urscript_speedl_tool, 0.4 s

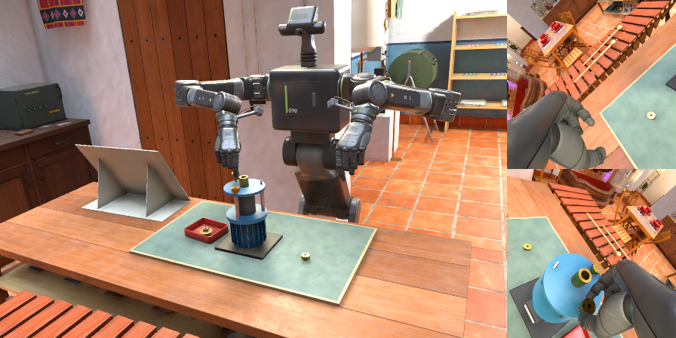R -88 437 1219, 1 100 0, 0 0 -100, 10, tips 15 27 124, 16 61 125, 7 45 62, -10 43 56, -22 42 50. L 225 405 1058, 0 100 0, 60 0 80, 21, tips 15 -22 124, 15 -72 125, 7 -43 74, -10 -40 66, -21 -39 59. Base. Camera 1519, -2 33 94, 100 7 0

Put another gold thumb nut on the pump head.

speedl(in_tool([0.001, -0.001, 0.021, 0.00, 0.00, 0.00]), a=5) # right
rq_move(255) # right
set_thumb([0.000, 0.000, 0.000]) # right
set_index([0.000, 0.000, 0.000]) # right
set_middle([0.000, 0.000, 0.000]) # right
set_ring([0.000, 0.000, 0.000]) # right
set_little([0.000, 0.000, 0.000]) # right
speedl(in_tool([0.000, 0.000, 0.000, 0.00, 0.00, 0.00]), a=5) # left
rq_move(199) # left
set_thumb([0.000, 0.000, 0.000]) # left
set_index([0.000, 0.000, 0.000]) # left
set_middle([0.000, 0.000, 0.000]) # left
set_ring([0.000, 0.000, 0.000]) # left
set_little([0.000, 0.000, 0.000]) # left
set_base([0.000, 0.000, 0.000])
